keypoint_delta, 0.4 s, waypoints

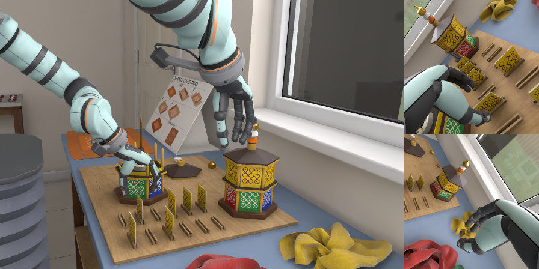R 52 145 553, 0 100 0, 64 0 77, 23, tips 13 21 105, 18 57 105, 3 57 105. L -132 330 765, 1 100 0, -91 0 -42, 49, tips 13 -8 105, 18 -70 105, 4 -70 106. Base. Camera 415, 1 25 97, 100 -3 0

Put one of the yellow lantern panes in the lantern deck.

R501500500499501500499501500t500500499i500501500m500501500 L500505500504500502496500498t500500500i500501500m500501500 B500500500
